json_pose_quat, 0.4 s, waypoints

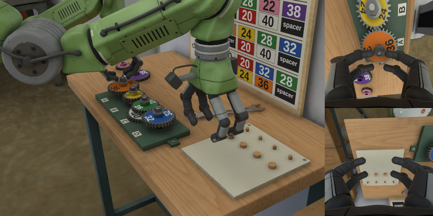R 431 -389 106, 0 0 -100, 0 100 0, 55, tips 19 -35 135, 18 35 135, -18 35 135, -18 -35 135. L 420 57 62, 0 0 -100, -99 17 0, 21, tips 18 19 131, 18 -18 131, -18 -18 131, -18 19 130. Base. Camera 92 -864 466, 39 79 -47, 88 -47 -7
{"right": {"position": [0.431, -0.389, 0.106], "rotation": [0.000, 0.000, -1.000, -0.001], "gripper": 0.055, "thumb": [0.019, -0.035, 0.135], "index": [0.018, 0.035, 0.135], "middle": [-0.018, 0.035, 0.135], "ring": [-0.018, -0.035, 0.135]}, "left": {"position": [0.420, 0.057, 0.062], "rotation": [0.000, 0.646, -0.763, -0.001], "gripper": 0.021, "thumb": [0.018, 0.019, 0.131], "index": [0.018, -0.018, 0.131], "middle": [-0.018, -0.018, 0.131], "ring": [-0.018, 0.019, 0.130]}, "base": [0.000, 0.000, 0.000]}

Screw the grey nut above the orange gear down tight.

{"right": {"rotation": [-0.001, -0.001, -1.000, 0.002], "middle": [-0.018, 0.035, 0.136]}, "left": {"rotation": [0.000, 0.648, -0.762, -0.002], "gripper": 0.018, "thumb": [0.018, 0.016, 0.131], "index": [0.018, -0.015, 0.131], "middle": [-0.018, -0.015, 0.131], "ring": [-0.018, 0.016, 0.130]}, "base": [0.000, 0.000, 0.001]}
